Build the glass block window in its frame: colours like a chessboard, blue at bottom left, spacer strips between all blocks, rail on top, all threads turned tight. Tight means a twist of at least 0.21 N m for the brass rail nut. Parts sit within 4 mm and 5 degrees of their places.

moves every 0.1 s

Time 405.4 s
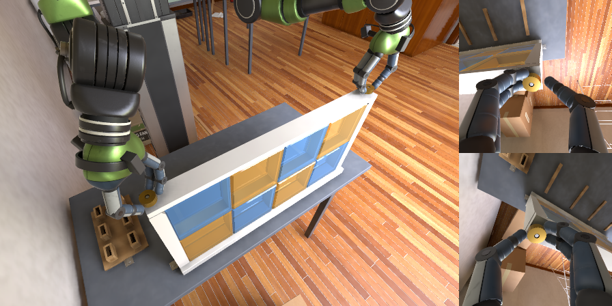C548 R460591304508600505540493591028t500477646i512522647m488522647e415556386 L593591389494600493595508532028t500523646i512482646m488475647e518554446

Li500497501m500508498
hold
hold
hold
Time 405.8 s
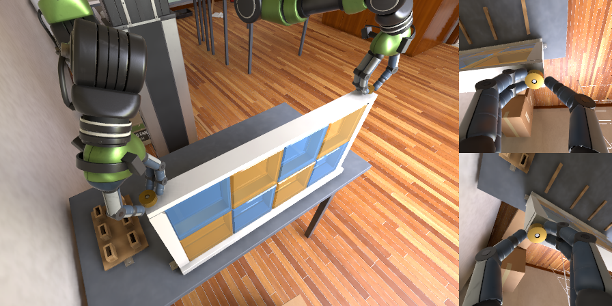C548 R461591304508600505540493591028t500477646i512522647m488522647e415556386 L593591387494600493595508531027t500523646i512479647m488480646e518553445

Rt500505500i500496500m500496500 Lt500496500i500504500m500501500
Ri500495500m500495500 Lt500495500i500505500m500499501
Rt500505500i500495500m500495500 Lt500495500i500505500m500498501
Rt500500499i500495500m500501500 Lt500499500i500501500m500501500
Rt500512495i500492497m500492497 Lt500489496i500508497m500510497
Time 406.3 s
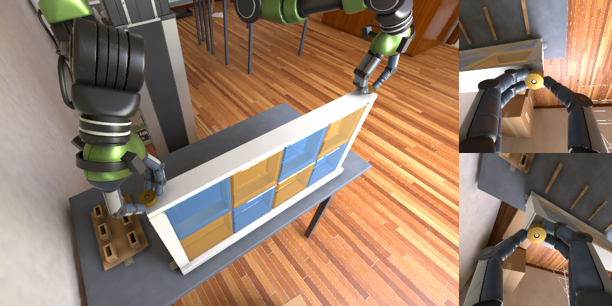C548 R460591304508600505540493591023t500479646i512518647m488520647e415556386 L593591388494600493595508531023t500520646i512481647m488479647e518553445

Rt500522490i500485494m500483493 Lt500479490i500517493m500518493
Rt500523490i500484493m500482493 Lt500472485i500522490m500523490
Rt500520491i500485494m500484494
Rt500521491i500484494m500482494 Li500522490m500522491
Rt500524489i500482492m500480492 Lt500474487i500522491
Rt500526487i500480491m500478491
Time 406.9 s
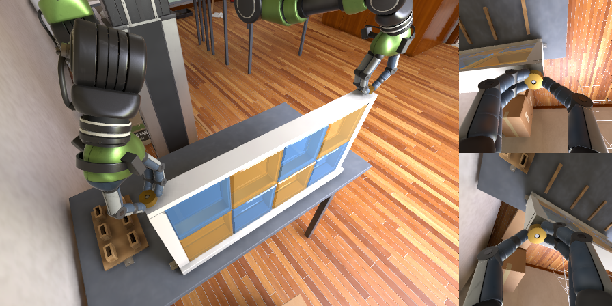C548 R460591304507600505540493591019t500482644i512517646m488519646e415556386 L593591388494600493595508532018t500517644i512483646m488482646e518553445

Rt500527487i500479491m500477491
Rm500477490
R499499501500507500500 L498498500500508499500
R499499501500521500500 L499498500500522499500
